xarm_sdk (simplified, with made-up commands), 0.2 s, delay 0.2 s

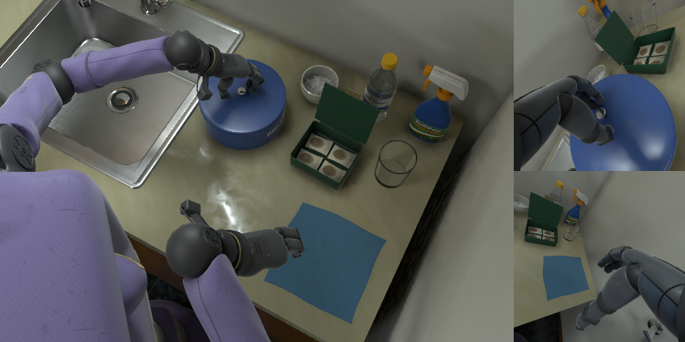R 414 14 295, 0 0 -100, 100 0 0, 83, tips 17 -11 104, 26 92 107, 7 92 107. L 481 443 111, 1 -2 -100, -99 -13 0, 40, tips 17 -13 105, 26 -69 106, 7 -69 106. Camera 349 -228 1161, 10 41 -91, 96 -28 -2
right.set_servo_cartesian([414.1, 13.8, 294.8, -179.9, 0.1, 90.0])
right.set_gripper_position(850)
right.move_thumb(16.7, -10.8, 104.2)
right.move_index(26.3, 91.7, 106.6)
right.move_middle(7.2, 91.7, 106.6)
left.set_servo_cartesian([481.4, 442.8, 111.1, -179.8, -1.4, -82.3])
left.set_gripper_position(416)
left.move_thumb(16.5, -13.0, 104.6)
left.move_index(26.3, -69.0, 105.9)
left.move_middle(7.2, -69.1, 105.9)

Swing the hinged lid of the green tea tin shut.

right.set_servo_cartesian([413.7, 13.3, 294.9, -180.0, 0.0, 90.0])
left.set_servo_cartesian([492.1, 432.2, 152.1, -174.7, 0.2, -77.1])
left.set_gripper_position(452)
left.move_thumb(17.1, -10.1, 105.0)
left.move_index(26.3, -70.2, 106.4)
left.move_middle(7.2, -70.2, 106.4)
